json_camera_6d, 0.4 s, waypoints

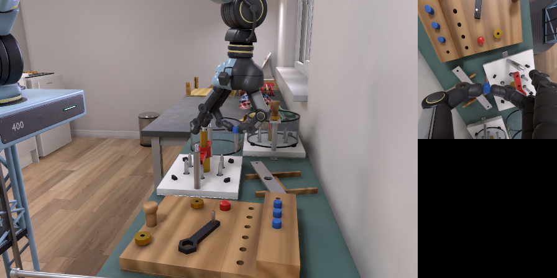R 65 -20 811, -4 95 31, -88 -18 45, 12, tips 0 -20 157, 30 96 176, 0 15 160, -30 104 173. Camera 406, -1 -96 -29
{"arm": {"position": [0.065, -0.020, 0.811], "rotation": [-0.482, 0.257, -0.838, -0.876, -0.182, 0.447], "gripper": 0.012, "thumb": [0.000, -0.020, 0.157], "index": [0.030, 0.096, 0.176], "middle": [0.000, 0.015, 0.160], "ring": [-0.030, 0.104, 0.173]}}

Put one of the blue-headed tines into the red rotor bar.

{"arm": {"position": [0.007, -0.047, 0.881], "rotation": [-0.364, 0.276, -0.890, -0.930, -0.154, 0.333], "gripper": 0.000, "thumb": [0.000, -0.016, 0.156], "index": [0.030, 0.095, 0.176], "middle": [0.000, 0.008, 0.156], "ring": [-0.030, 0.104, 0.172]}}
